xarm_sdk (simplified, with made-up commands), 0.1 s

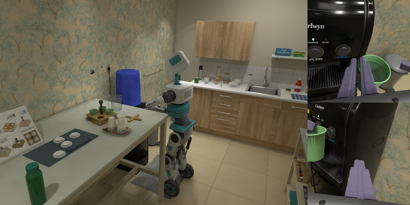R 487 -271 776, 72 64 -28, 67 -75 0, 0. L 455 -107 820, 86 -24 -45, -9 -94 33, 8. Base. Camera -999 2051 1920, 52 -78 -34, -83 -56 2
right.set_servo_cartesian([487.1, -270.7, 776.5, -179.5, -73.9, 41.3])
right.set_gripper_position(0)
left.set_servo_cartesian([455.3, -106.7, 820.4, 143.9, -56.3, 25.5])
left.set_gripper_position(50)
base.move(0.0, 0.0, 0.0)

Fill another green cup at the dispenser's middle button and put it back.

right.set_servo_cartesian([487.3, -270.4, 776.9, -179.6, -73.9, 41.4])
right.set_gripper_position(2)
left.set_servo_cartesian([450.3, -131.9, 866.4, 143.9, -56.3, 20.5])
left.set_gripper_position(0)
